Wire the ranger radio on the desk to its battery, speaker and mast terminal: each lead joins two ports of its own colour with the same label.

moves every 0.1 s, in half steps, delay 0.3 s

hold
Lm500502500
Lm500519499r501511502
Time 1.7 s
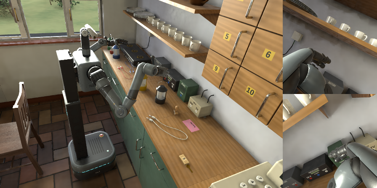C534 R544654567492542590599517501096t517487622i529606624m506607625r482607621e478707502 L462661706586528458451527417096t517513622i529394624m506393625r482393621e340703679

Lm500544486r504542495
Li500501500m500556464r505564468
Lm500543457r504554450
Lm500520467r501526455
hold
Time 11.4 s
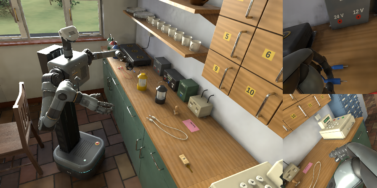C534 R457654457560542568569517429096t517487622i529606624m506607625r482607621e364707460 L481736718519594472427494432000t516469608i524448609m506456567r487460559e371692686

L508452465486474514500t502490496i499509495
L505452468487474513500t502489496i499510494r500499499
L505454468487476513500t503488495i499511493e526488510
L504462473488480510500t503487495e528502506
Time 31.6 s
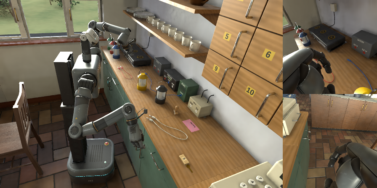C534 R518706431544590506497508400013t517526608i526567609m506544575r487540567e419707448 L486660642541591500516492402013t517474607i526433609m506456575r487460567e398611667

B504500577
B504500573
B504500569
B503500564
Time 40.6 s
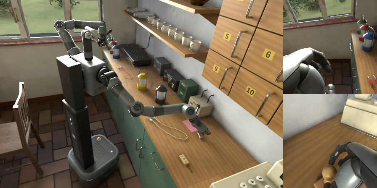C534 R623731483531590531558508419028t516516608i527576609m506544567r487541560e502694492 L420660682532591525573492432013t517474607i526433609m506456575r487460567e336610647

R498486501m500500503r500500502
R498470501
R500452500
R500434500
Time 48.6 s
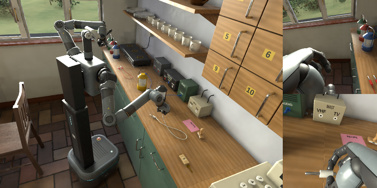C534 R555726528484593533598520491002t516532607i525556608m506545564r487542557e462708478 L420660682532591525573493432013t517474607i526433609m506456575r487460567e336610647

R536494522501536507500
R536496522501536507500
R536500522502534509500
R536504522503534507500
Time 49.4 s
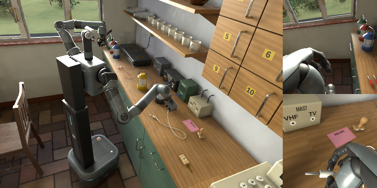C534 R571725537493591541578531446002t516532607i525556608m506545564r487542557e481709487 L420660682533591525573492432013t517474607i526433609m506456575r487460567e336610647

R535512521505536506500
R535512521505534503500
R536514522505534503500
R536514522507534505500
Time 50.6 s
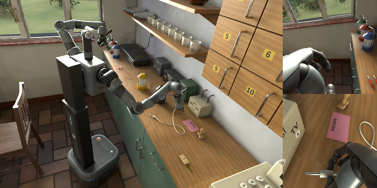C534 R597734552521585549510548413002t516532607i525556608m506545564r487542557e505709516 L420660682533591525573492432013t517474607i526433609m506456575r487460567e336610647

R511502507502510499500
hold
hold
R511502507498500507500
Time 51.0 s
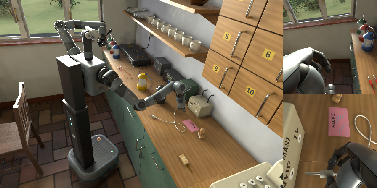C534 R602736555528583548496551414002t516532607i525556608m506545564r487542557e508707523 L420660682532591525573492432013t517474607i526433609m506456575r487460567e336610647

R521504514494502512500
R526502513495502509500
R523500510497502505500
R519498508
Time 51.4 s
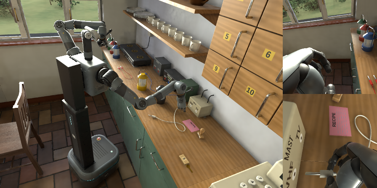C534 R604736556525585546493549413002t516532607i525556608m506545564r487542557e512704526 L420660681533591525573493432013t517474607i526433609m506456575r487460567e336610647

R517496505
R517496505
R515498506
R508500504
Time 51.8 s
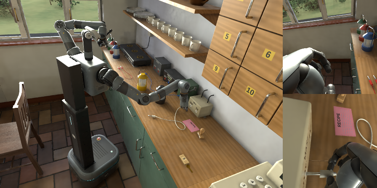C534 R608736558523586545491548413002t516532607i525556608m506545564r487542557e515700531 L420660682532591525573492432013t517474607i526433609m506456575r487460567e336610647

R504498502
hold
hold
R505500503t503512495i499488494r500501500
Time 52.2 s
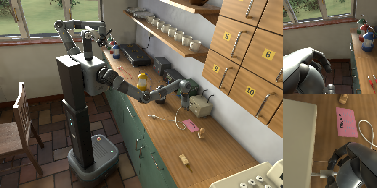C534 R611736559523586545491548413002t515532607i525556608m506545564r487542557e517698533 L420660682533591525573492432013t517474607i526433609m506456575r487460567e336610647

R507502505t505519490i499483489
R512502508t505521488i498481486
R517500512t506522488i498479486
R520498515
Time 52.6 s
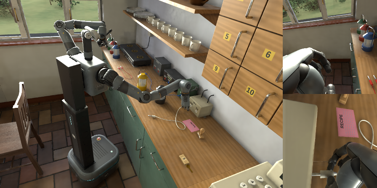C534 R611736559523586545491548413001t515533607i525556608m506545564r486543557e517697533 L420660682533591525573492432013t517474607i526433609m506456575r487460567e336610647

R521500517
R524500517i498479485
R521500517 L505502503
R518500513 L503502503
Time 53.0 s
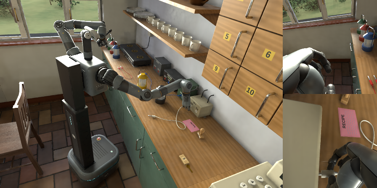C534 R614736560523587545490548413000t513535606i525556609m506545564r486543557e519694537 L419660681533591525573492432013t517474607i526433609m506456575r487460567e336610647

R516500513
R516500513
hold
hold
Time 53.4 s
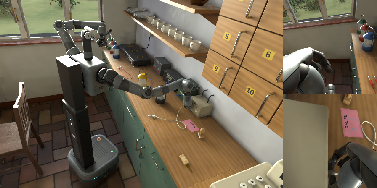C534 R615736561523587544490547413000t513535606i525556609m506545564r486543557e520691540 L419660681533591525573492432013t517474607i526433609m506456575r487460567e336610647

hold
R506502508
R500502503
R500502503
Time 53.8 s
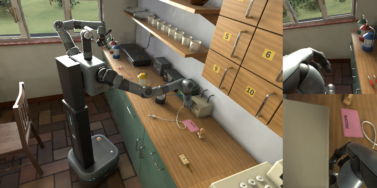C534 R616736561523587544490547413000t512536606i525556609m506545564r486543557e520691541 L419660681533591525573492432013t517474607i526433609m506456575r487460567e336610647

R500500503
R500500503 L501500502
hold
Rt506515492i499483489
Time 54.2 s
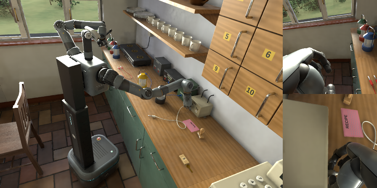C534 R615736561523586545490548413000t513535606i525556609m506545564r486543557e520692539 L420660682532591525573493433013t517474607i526433609m506456575r487460567e335610647

R501500504t502505498i499494497
R501498504t500499500i500500501
Rt500499500i500501500
R500496503t500499500i500502500
R496488501t500498499i500502499
R487480497t501494501i501506499m500500502r500499501
R467470488t503493501i501509499m500499505r500499505 L500500500
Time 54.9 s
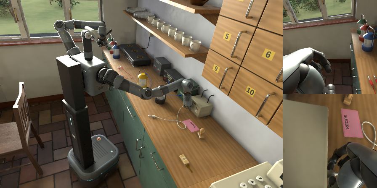C534 R615735561523586545491548413002t512533606i525558610m506545564r486543557e520692539 L420660682532591525573493432013t517474607i526433609m506456575r487460567e336610647

R447460479t504495501i501508498m500500506r500497507e477536446
R433458471i500504500m500500506r500498507e474538442
R432462470t502499500i500500501m500500506r500499505
R444472475i500498501r500500503
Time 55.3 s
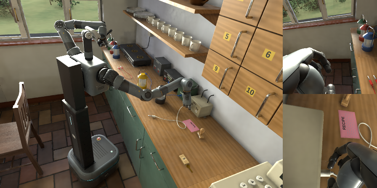C534 R612731560523586545491548413009t513529607i526564609m506544566r487542558e518695535 L420660682532591525573493432013t517474607i526433609m506456575r487460567e336610647

R461482483m500500503r500500502e488506456
R479494493e496494463
R492500496m500500501
Rt501500501
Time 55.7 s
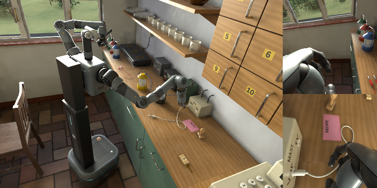C534 R599723554524586545491548413013t516526607i526568609m506544573r487540566e512703524 L420660682532591525573492432013t517474607i526433609m506456575r487460567e336610647

hold
hold
R493500498500492500500
R488502494497482500500
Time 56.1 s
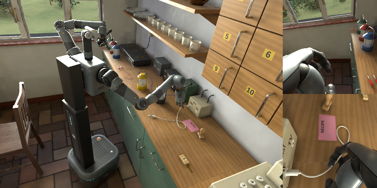C534 R596722553523586545491548413013t517526607i526567609m506544575r487540567e511703519 L420660682532591525573493432013t517474607i526433609m506456575r487460567e336610647

R483504488496474498500
R479504486495468497500
R476504486495464497500
R476504486495464497500
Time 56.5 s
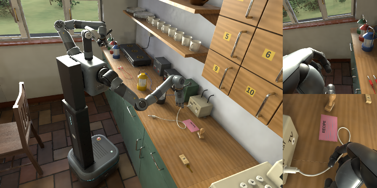C534 R594723553519587546499547412013t517526608i526567609m506544575r487540567e510703517 L420660682532591525573492432013t517474607i526433609m506456575r487460567e336610647

R477504488495466497500
R477504488496466495500
R479506486496464495500
R479506486496464495500e476496458
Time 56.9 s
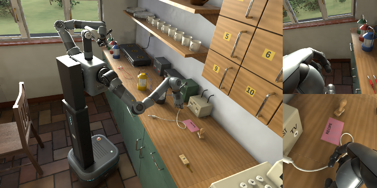C534 R588724549508589546527542413013t517526608i526567609m506544575r487540567e504705507 L420660682532591525573492432013t517474607i526433609m506456575r487460567e336610647

R479504486496466495500
R476504486496466495500
R477504488498464494500
R477504488498464494500
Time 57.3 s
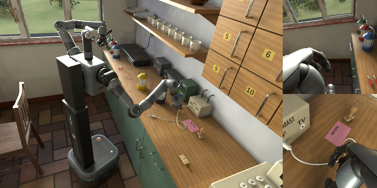C534 R583725547500590544548538421013t517526608i526567609m506544575r487540567e500705500 L420660682532591525573492432013t517474607i526433609m506456575r487460567e336610647

R477506488498466494500
R477506488498466494500
R479504486501466494500
R477504488501466494500
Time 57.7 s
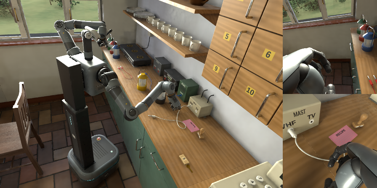C534 R577726543492591540572533439013t517526608i526567609m506544575r487540567e492705491 L420660682532591525573492432013t517474607i526433609m506456575r487460567e336610647

R477504488499464493500
R477504488499464493500
R477506488501466494500e470494475
R479506486501466494500
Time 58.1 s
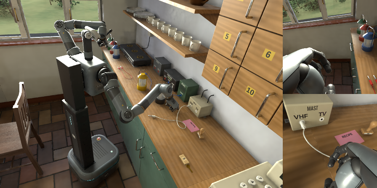C534 R572727541486592537587529461013t517526608i526567609m506544575r487540567e484705485 L420660682532591525573492432013t517474607i526433609m506456575r487460567e336610647

R479504486501466494500
R477504488503466495500
R478506489503464495500
R478506489503464495500
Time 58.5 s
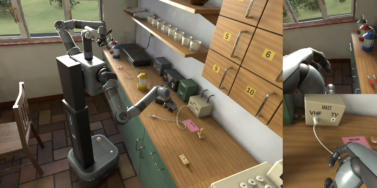C534 R568728538482593533595525482013t517526608i526567609m506544575r487540567e479705481 L420660682532591525573492432013t517474607i526433609m506456575r487460567e336610647

R477504488503466495500
R477504488503466495500
R477504488503466495500
R478504489503466495500
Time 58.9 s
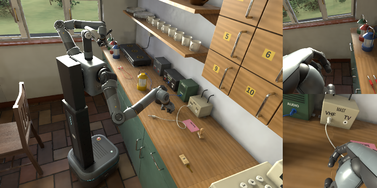C534 R562729535477593529597521509013t517526608i526567609m506544575r487540567e473704478 L420660682532591525573492432013t517474607i526433609m506456575r487460567e336610647

R478506489505464496500
R478506489505464496500
R477504488505466496500
R477504488506466498500
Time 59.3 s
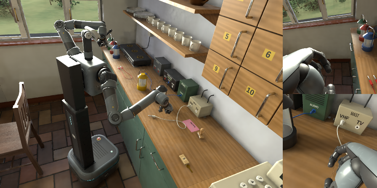C534 R557730533474593525592516535013t517526608i526567609m506544575r487540567e468704476 L420660682532591525573492432013t517474607i526433609m506456575r487460567e336610647

R478504489506464498500
R478504489506464498500
R478504489506466498500
R478504489506468498500
